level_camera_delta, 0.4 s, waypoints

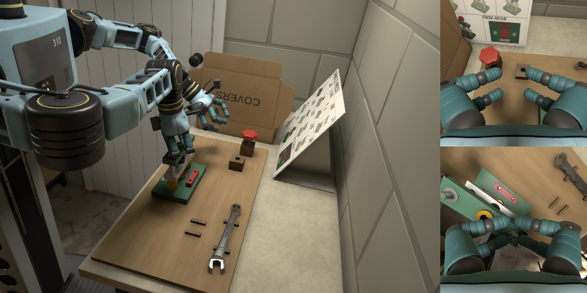R -73 450 680, 15 99 7, 37 0 -93, 4, tips 19 -12 106, 19 9 105, -19 14 109, -19 -15 109. L 50 450 861, 75 64 -14, -19 0 -98, 30, tips 19 23 109, 19 -23 109, -19 -24 109, -19 24 109. Base. Camera 1443, 4 52 85, 100 -7 0

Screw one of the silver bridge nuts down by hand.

R496500478499630500499t500500500i500500500m500495496r500506496 L500500500500500500499t500499500i500500500m500500500r500500500 B500500500
